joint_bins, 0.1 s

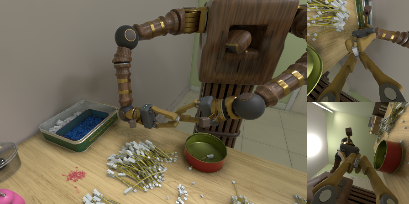R joints 85 49 26 78 59 -86 -70, 450 -268 881, 34 92 18, 0 19 -98, 12. L joints 83 -11 61 53 -1 -44 -3, 424 -243 889, -35 -82 -45, -3 -47 88, 8. Torso joints 400. Camera 887 -258 1204, -85 -15 -50, -17 99 -1

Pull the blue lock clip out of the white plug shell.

128 128 128 128 128 128 128 44 128 128 128 128 128 128 128 0 128
